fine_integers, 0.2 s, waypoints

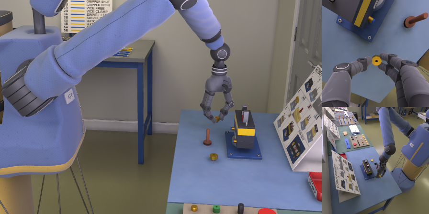R 712 109 62, 1 1 -100, -93 -36 -1, 16, tips 0 -20 176, 15 20 178, -15 18 178. Base. Camera 500 -1492 680, -1 94 -34, 100 1 1
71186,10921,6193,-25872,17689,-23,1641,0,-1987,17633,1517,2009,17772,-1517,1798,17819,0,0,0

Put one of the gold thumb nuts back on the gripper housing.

72648,9516,10807,-25892,17720,-18,159,0,-1355,17413,1517,1411,17573,-1517,1094,17513,-2,2,-2
